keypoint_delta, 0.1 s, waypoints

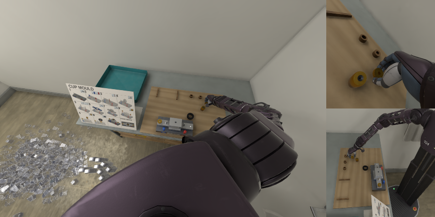R 339 732 433, 0 100 0, -3 0 100, 24, tips 13 20 104, 18 57 105, 4 56 105, -10 50 102, -23 52 92. Base. Head -28 62. Camera 769, 0 88 47, 100 0 0

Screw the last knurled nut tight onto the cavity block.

R490465487500500514501500486t501511498i500492498m500496499r500500500l500500500 B500500500 E504500
